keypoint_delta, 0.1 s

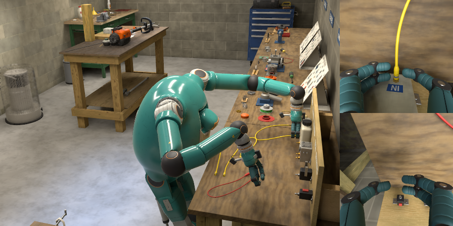R 331 850 1294, 36 90 -22, 33 10 94, 21, tips 0 -20 129, 12 18 130, -12 18 130. L 615 886 1762, 2 100 -9, 31 9 95, 21, tips 0 20 130, 12 -19 130, -12 -18 130. Base. Camera 954, -1 38 92, 100 3 0

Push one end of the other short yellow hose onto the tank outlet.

R500500500499500496501501504t500500500i500500500m500500500 L499494501499500496502500505t500500500i500500500m500499500
